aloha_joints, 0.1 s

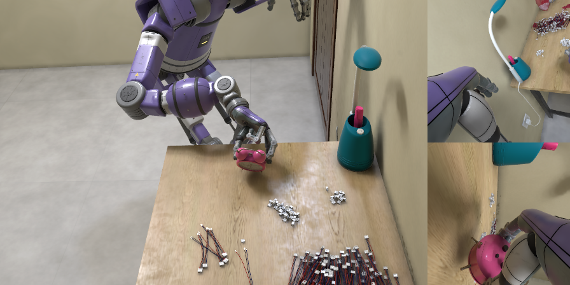R joints 71 54 -40 114 -3 -67 2, 636 -343 65, 49 -75 -45, 86 50 11, 72, tips 15 6 125, 24 95 127, 7 91 125, -10 43 56. L joints 157 21 -75 108 88 -104 86, 454 -15 313, 0 0 -100, -100 0 0, 96, tips 15 12 123, 21 -106 124, 4 -106 125, -13 -107 122. Torso joints 247. Camera 1414 -1057 913, -64 49 -60, 65 75 -9
[2.749, 0.362, -1.303, 1.887, 1.536, -1.821, 1.508, 1.00, 0.015, 0.012, 0.123, 0.021, -0.106, 0.124, 0.004, -0.106, 0.125, -0.013, -0.107, 0.122, 1.247, 0.940, -0.706, 1.987, -0.055, -1.175, 0.027, 0.75, 0.015, 0.006, 0.125, 0.024, 0.095, 0.127, 0.007, 0.091, 0.125, -0.010, 0.043, 0.056, 0.247]

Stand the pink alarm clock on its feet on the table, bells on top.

[2.749, 0.363, -1.303, 1.888, 1.537, -1.821, 1.508, 1.00, 0.015, 0.012, 0.123, 0.021, -0.106, 0.124, 0.004, -0.106, 0.125, -0.013, -0.107, 0.122, 1.220, 0.857, -0.771, 1.975, -0.326, -1.216, 0.044, 0.59, 0.015, 0.040, 0.119, 0.022, 0.084, 0.128, 0.006, 0.069, 0.122, -0.010, 0.043, 0.056, 0.247]
